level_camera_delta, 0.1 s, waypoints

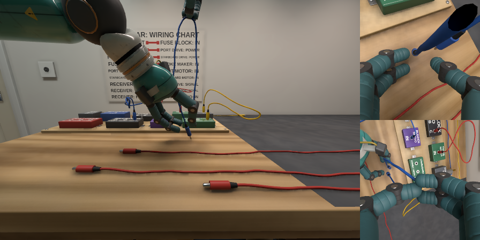R 21 -169 327, -17 90 39, 12 -38 92, 0, tips 0 -7 129, 12 3 130, -12 3 131. L 9 72 287, 52 75 41, 81 -28 -51, 26, tips 0 22 146, 12 -21 146, -12 -21 147. Base. Head 0 13. Camera 125, 0 22 98, 100 0 0

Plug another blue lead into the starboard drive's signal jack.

R500501500499499499500t500505498i500497498m500497498 L500500500500500500499t500500500i500500500m500500500 B500500500 E498499
